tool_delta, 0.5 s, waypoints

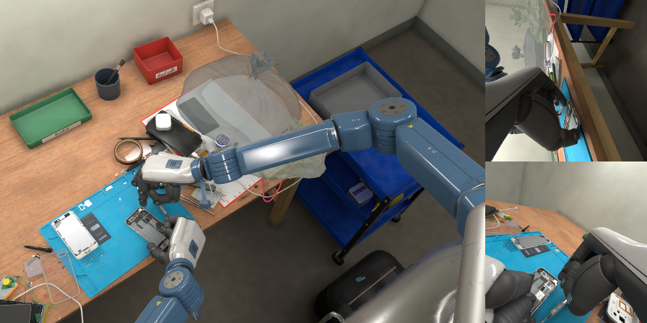R -112 1278 631, -37 91 -18, -90 -31 30, 0, tips 30 62 114, 25 66 176, 9 62 106, -14 57 94, -31 55 85. L -50 1304 538, -59 66 46, -61 0 -79, 38, tips 19 -24 177, 20 -105 178, 9 -62 94, -14 -59 84, -30 -58 76. Camera 1323, 11 85 52, 99 -13 0

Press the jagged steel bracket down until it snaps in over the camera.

R491496497518501536500t500500500i499502501m500500500r500499501l500500500 L502501502500500500485t503495500i501505499m500500500r499500500l501500500
